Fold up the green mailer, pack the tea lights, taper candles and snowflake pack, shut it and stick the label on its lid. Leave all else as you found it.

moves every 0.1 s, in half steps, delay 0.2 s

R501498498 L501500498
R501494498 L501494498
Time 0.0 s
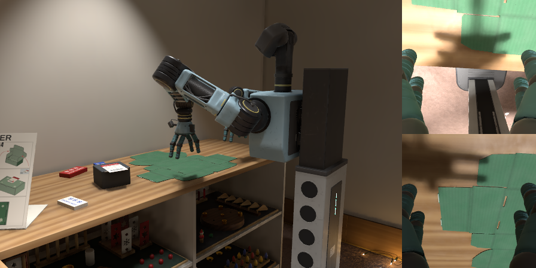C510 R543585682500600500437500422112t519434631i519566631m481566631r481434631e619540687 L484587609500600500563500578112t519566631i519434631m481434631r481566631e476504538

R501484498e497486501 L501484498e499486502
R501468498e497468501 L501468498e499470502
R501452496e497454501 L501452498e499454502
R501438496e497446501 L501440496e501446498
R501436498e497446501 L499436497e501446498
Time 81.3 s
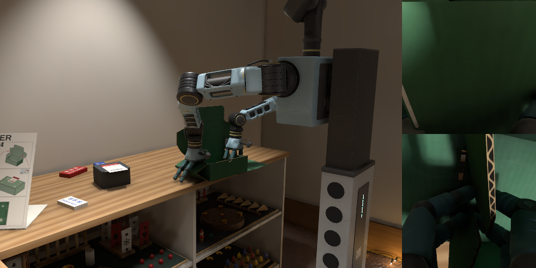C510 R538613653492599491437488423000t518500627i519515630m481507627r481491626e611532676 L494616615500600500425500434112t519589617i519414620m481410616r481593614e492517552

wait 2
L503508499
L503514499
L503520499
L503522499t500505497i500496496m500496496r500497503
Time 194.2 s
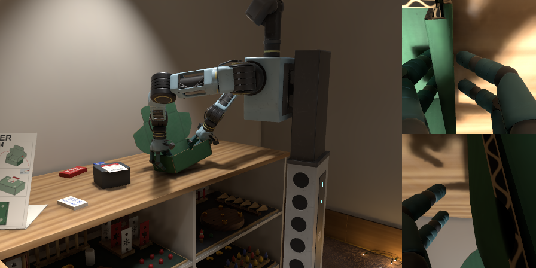C510 R496597676463581546428506430049t518467631i519533631m481534632r481466632e557515703 L455609626499600500432499427017t518494627i519460633m481459633r481494625e468517559

R498512496 Lt500495498i500511498m500510498r500491496
Ri500501500 L504500501t500494498i500511498m500510498r500489495
Li500511498m500511498r500488493
Lt500493496i500513497m500512497r500487491
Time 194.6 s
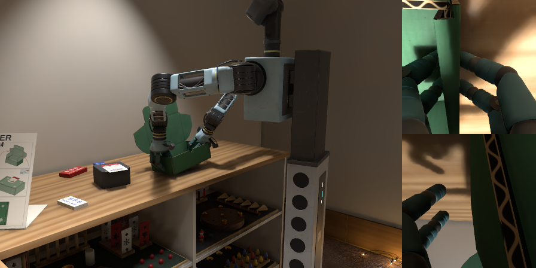C510 R495601675462581545429506430049t518467631i519533631m481534632r481466632e556517702 L455609626499600500432499426007t518492626i519469631m481468632r481491625e468518560

Lt500493495i500514497m500514497r500486490
Rt500491500i500509500m500509500 Lt500492495i500516497m500515497r500485489
Rt500482500i500511500m500510500 Li500517496m500516497r500484488
Rt500483500i500512500 Lt500492494i500518495m500517496r500484487
Rt500480497i500512499m500505499
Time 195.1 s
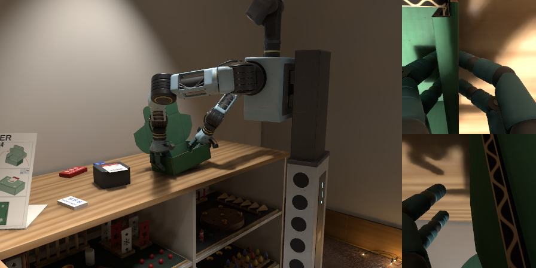C510 R495601675462581544429505429053t518465631i519535631m481535632r481466632e556517702 L454610626499600500433499426005t518491626i519469631m481468632r481490625e468518559

Rt500480495i500512498
Rt500481494i500512498 Li500517496
Rt500486496i500511498
Rt500490497i500511497
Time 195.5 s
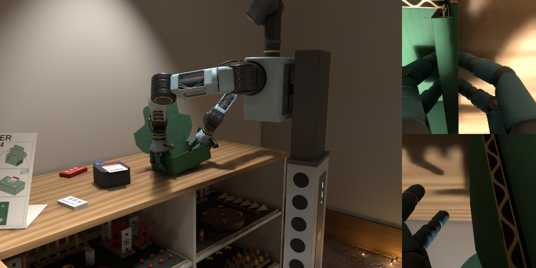C510 R495601675461581544429505429093t518440629i519549631m481544631r481466632e556517703 L454609626499600500433499426005t518491626i519470631m481468632r481490625e468518559

Rt500492497i500511496
Rt500492496i500511496
Rt500492496i500510496 Lr500483486
Rt500494497i500508497
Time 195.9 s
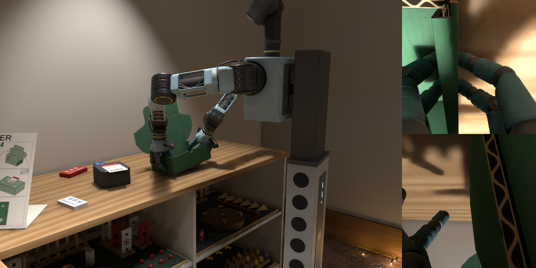C510 R495601675461581544429505429112t518425625i519560628m481544631r481466632e556517703 L454609626499600500433499426005t518491626i519470631m481468632r481490625e468518559

Rt500495497i500506498
Rt500495497i500502500
Rt500495497i500498502
R498504499i500497503 L503500499
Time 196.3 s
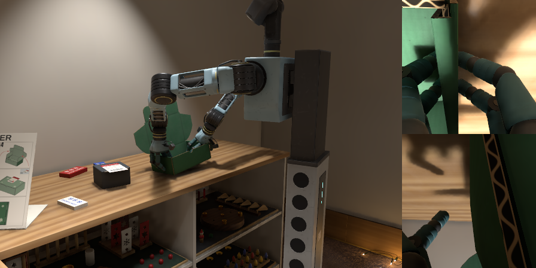C510 R495601675461581544429505429112t518415620i519572624m481544631r481466632e556517703 L454609626499600500433499426005t518491626i519470631m481468632r481489625e468518559

R498510499t500496497i500496503
R499516497i500497503e487504491 L501500498
R499520497i500499501 L502500497
R498520499i500503499 L501498496
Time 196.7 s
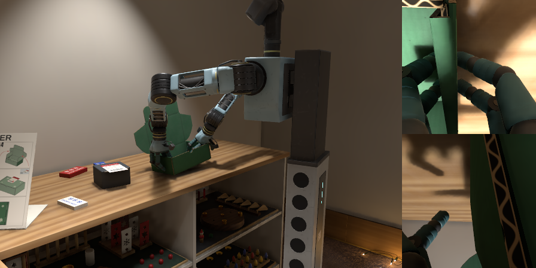C510 R495601675461581544429505429112t518411617i519571626m481544631r481466632e556517702 L454610626499600500433499426005t518491626i519470631m481468632r481489625e468518559

R498520499i500509496 L501498496
R498522499i500511494 L502500497
R499522497i500511494 L502500497
R498522499i500508495 L501500496
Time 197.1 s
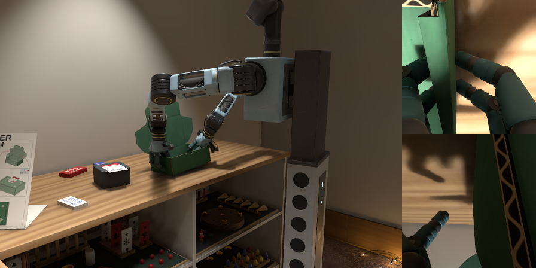C510 R495605675461581544429505429112t518408615i519572626m481544631r481466632e555518702 L454610625499600500433499426005t518491625i519470631m481468632r481489625e468518559

R501522498i500504498 Li500518496m500519496
R501518498 L499498494
Ri500501500 Lm500520496r500487489
Ri500502499
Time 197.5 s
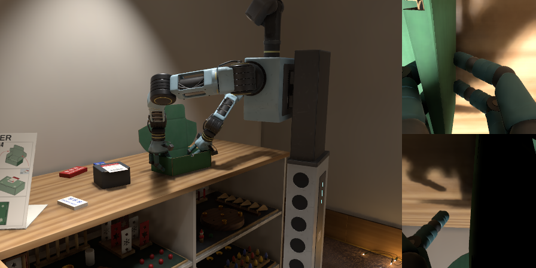C510 R494609675462581545429506430112t518408615i519583621m481544631r481466632e554521700 L453610625499600501432500426004t518490625i519469631m481467632r481487623e468518558

Li500519495r500487490
R500500500500500500500i500502499 L501500498500500500500
Ri500502499
Ri500502499
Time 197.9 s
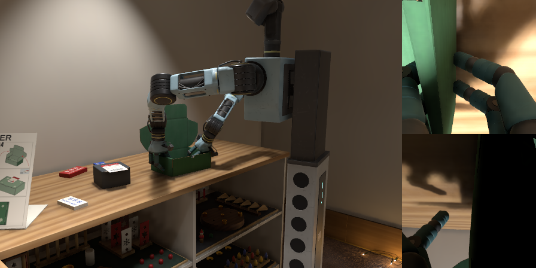C510 R495610675463581545429506430112t518408615i519584620m481544631r481466632e554522700 L453610624498600501432500426004t518490625i519469632m481467632r481487623e468518558

Ri500502499
Ri500502498
R502502501i500503498
R502506501 L501498498496502499500
R503512502503502502500 L501498496494502498500r500488490
R502518504i500502499
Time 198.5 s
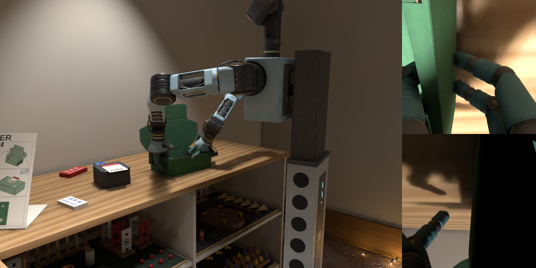C510 R495610675463581544429505430112t518408615i519589617m481544631r481466632e554522700 L453610624498600502432500426004t518490625i519469632m481467632r481487623e468518557

R502520504 L499498494
Ri500502498 Lt500494496r500488491
R501518503i500501499
hold
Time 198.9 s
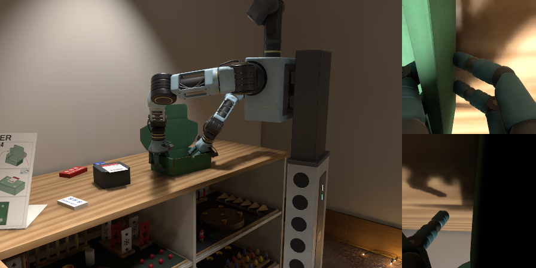C510 R495611675463582544428505430112t518408615i519591616m481544631r481466632e554522700 L453609624498600500432499427004t518489625i519469632m481467632r481487623e468518558

hold
R499508504
R499500504
R499490504
R501482503
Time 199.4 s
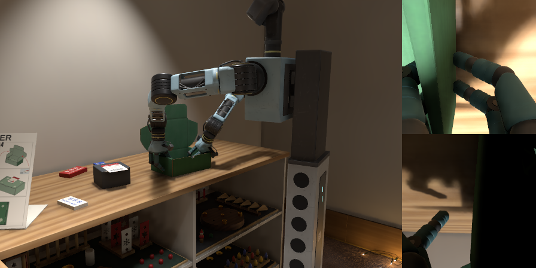C510 R495611675464583543428505430112t518408615i519592615m481544631r481466632e554522700 L453610624498600500432499427004t518489625i519469632m481467632r481487623e468518558

R502474501
R503470499 L504498498
R504470498
R501474498
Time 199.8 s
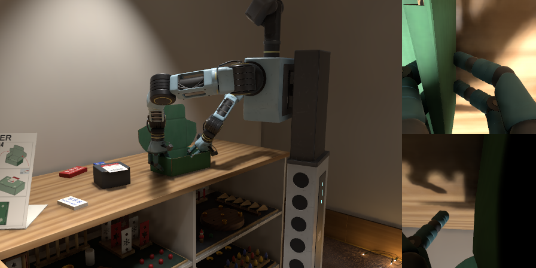C510 R494610675463581545428506431112t518408615i519592615m481544631r481466632e554522700 L453610624499600500432499427004t518490625i519469632m481467632r481487623e468518558

R501484498
hold
hold
hold
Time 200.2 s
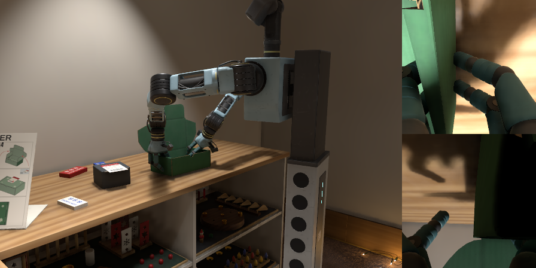C510 R495605675462581546428506431112t518408615i519592615m481544631r481466632e555519701 L453610624499600500432499427004t518490625i519469632m481467632r481487624e468518558

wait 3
R503498499
hold
hold
R503500499
hold
hold
R503488499t500528515i500462516m500489500 Lt500497498i500510498m500510499r500493496
R503474499t500538516 Lt500499500i500499500m500501500r500501500
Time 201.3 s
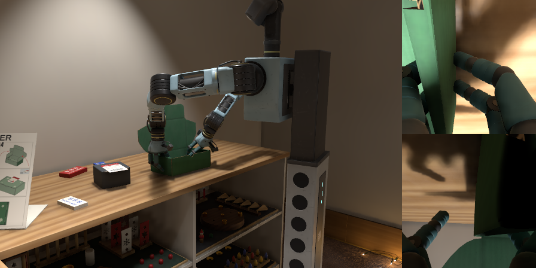C510 R495604675462580546428506431112t518408615i519592615m481544631r481466632e555519701 L453610624499600500432499427004t518490625i519469632m481467632r481487624e468518558

R501460498m500495500e503472507 Lt500502500i500498500m500498500r500502500
R501450498t500519503i500481503m500496500 Lt500504500i500496500m500496500r500504500
R501436498t500514501i500486501 Lt500517502i500491499m500490499r500519503
R504426498t500513500i500487500 L503498499t500534505i500479499m500478499r500541506
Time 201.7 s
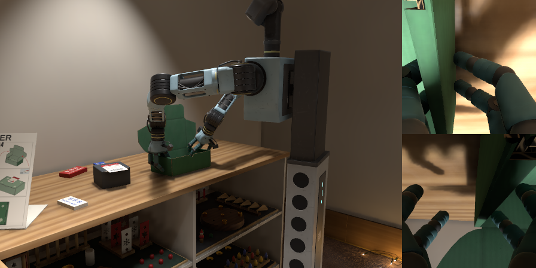C510 R495600675462580546428506431097t518444631i519557631m481536631r481466632e556517702 L453610624499600499432499427008t518491626i519467632m481465632r481489624e468518558

R513424502496498495500t500512500i500488500 L504496501t500545505i500471499m500474500r500545506
R528430504492496490500t500512500i500488500 L505492503t500536503i500477500m500478499r500542503
R558448514483490482500t500502500i500497500m500496500r500503499 L507486504t500525500i500488499r500527501
R585466520474486473500t500507499i500488499m500487498r500513497 L508480506t500513500i500499500m500498500
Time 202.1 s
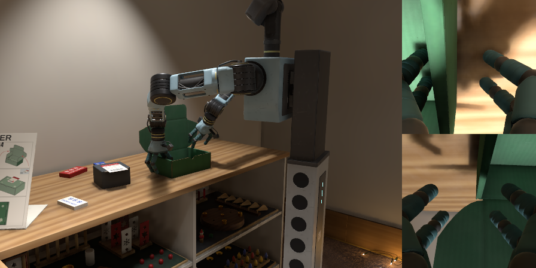C510 R496587675463582544429506430066t518460631i519542631m481534631r481466632e558510704 L453610624499600499432499427070t518530631i519444632m481442632r481528631e468518558

R605480526467482466500t500504500i500495500m500500501r500500499 L510468507i500505500m500504500r500507500
R612486526465482462500t500502500i500498500m500501500r500499500e629482533 L510454507i500508500m500508500
R615488526465480462500t500501500i500499500m500506500r500494501e628488520 L508436506i500509500m500509500
R613490524465480462500 L506420502i500509500m500509500
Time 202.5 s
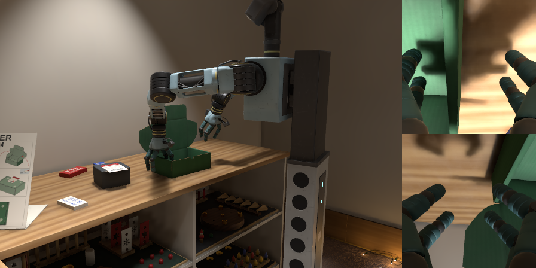C510 R511582679474592528436506423050t518467631i519533631m481528631r481472630e575505712 L454606625499600499432499427092t518548631i519441631m481438631r481548631e468516558

R605490522467482464500i500499500m500502500 L502414501m500508500
R592492517470484469500 L503420499
R560494511480490480500 L501448498
R531498504 L499474497
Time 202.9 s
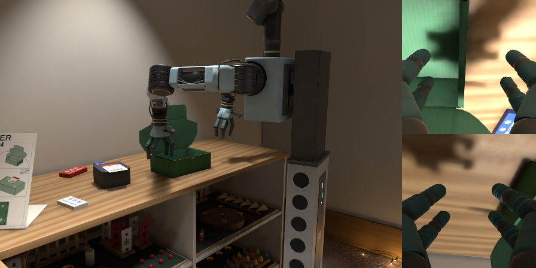C510 R530580683493599507447502415050t518467631i519533631m481533631r481468631e597504714 L455592626499600499432499427083t518549632i519450631m481448631r481548631e467510556

R510500499
R501500498499500497500
hold
hold
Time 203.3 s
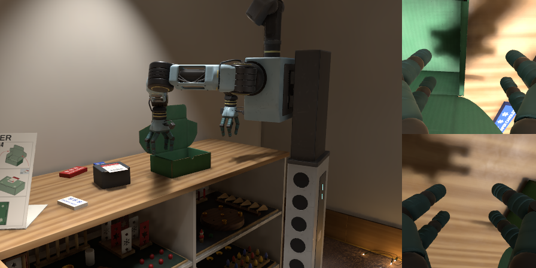C510 R536579684499600500449500414050t518467631i519533631m481533631r481467631e604505714 L455587626499600499432499427082t518549632i519450631m481450631r481548631e467507555

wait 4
L502498497
hold
hold
hold
L504498472500498500500e498488482
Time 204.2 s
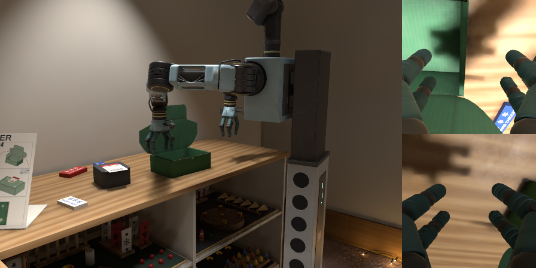C510 R536579684499600500449500414050t518467631i519533631m481533631r481467631e604505714 L455587626499600499432499427082t518549632i519451631m481450631r481548631e467507554

L507494442500496500500
L509490410500492500500
L512488391501492498500
R502498497 L515486376501490498500
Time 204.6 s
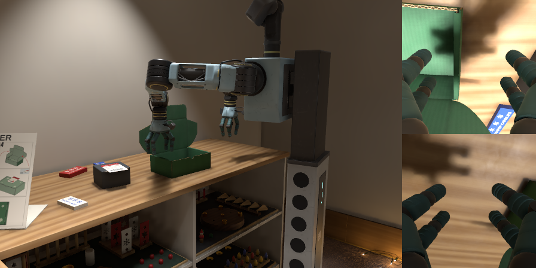C510 R536580684499600500449500414050t518467631i519533631m481533631r481467631e604505714 L456587620499600499433498426082t518549632i519451631m481450631r481548631e466505551

L516486367499490497500
L515486364498490499500e529494373
L517486362498490499500e542496372
L517484362498490499500
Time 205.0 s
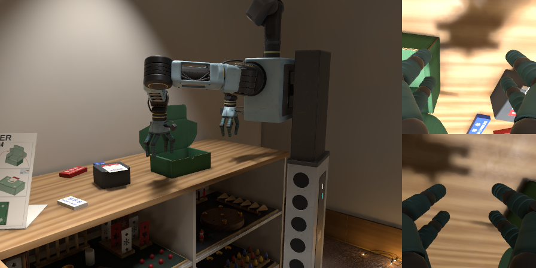C510 R536579684499600500449500414049t518467631i519533631m481533631r481467631e604506714 L458584599499600500437499422082t518549632i519451631m481450631r481548631e468503530

L517484362498490499500
L517486362498490499500
L517486362498490499500
L515488368497490498500
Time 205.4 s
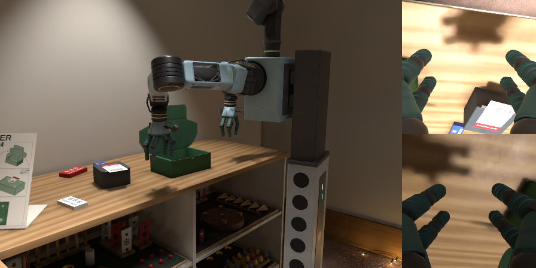C510 R536579684499600500449500414049t518467631i519533631m481533631r481467631e604505714 L461582575499600500442500418082t518549632i519451631m481450631r481548631e477504507

L515488376497490498500
L514490392497492498500
L512490410498494499500e589538453
L507494442498496499500
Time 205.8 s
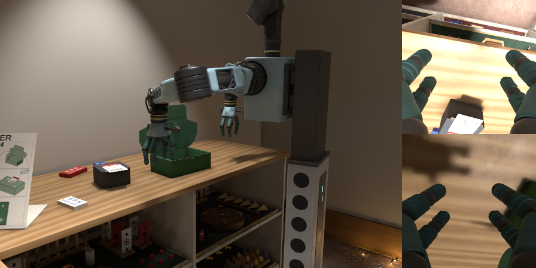C510 R536579684499600500449500414049t518467631i519533631m481533631r481467631e604505714 L463580553500600500447500415082t518549632i519451631m481450631r481548631e496510487

hold
hold
L501498498
hold
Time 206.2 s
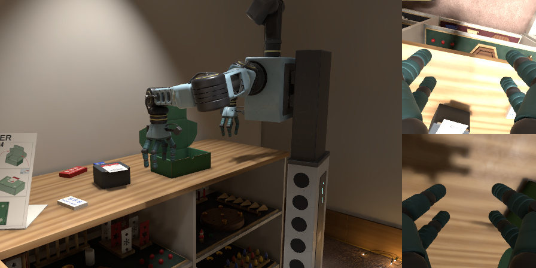C510 R536579684499600500449500414049t518467631i519533631m481533631r481467631e604505714 L465579543500600500449500414082t518549632i519451631m481450631r481548631e508515481

hold
B499501497
B497504491
B494507485
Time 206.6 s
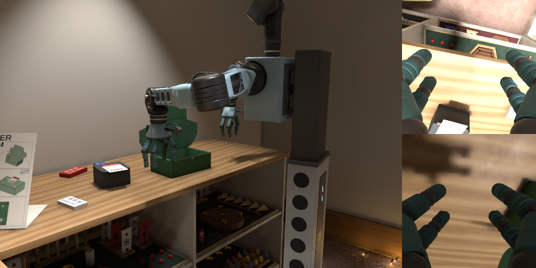C510 R536579684500600500449500414049t518467631i519533631m481533631r481467631e604505714 L465579543501600499449500414082t518549632i519451631m481450631r481548631e508515481

L502500497 B492510479
B490513473
B488517467
B486519461
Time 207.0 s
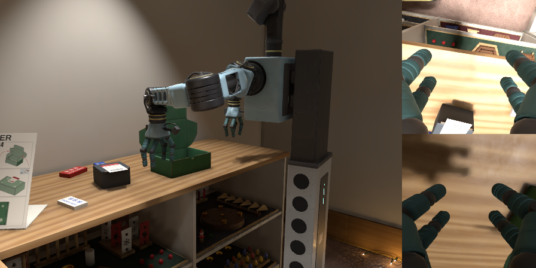C510 R542579682499600500445500416049t518467631i519533631m481533631r481467631e610505709 L463578545500600499445500417082t518549632i519451631m481450631r481548631e504515481

B484521456
B482524451
B480527446
B479529441
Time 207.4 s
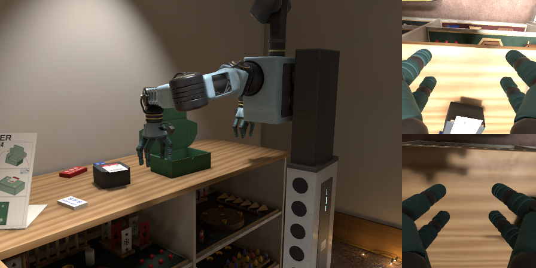C510 R554579675500600500435500424049t518467631i519533631m481533631r481467631e624505695 L460579549500600499435500424082t518549632i519451631m481450631r481548631e493515480

B478531437
B476533433
B475535429
B474537425
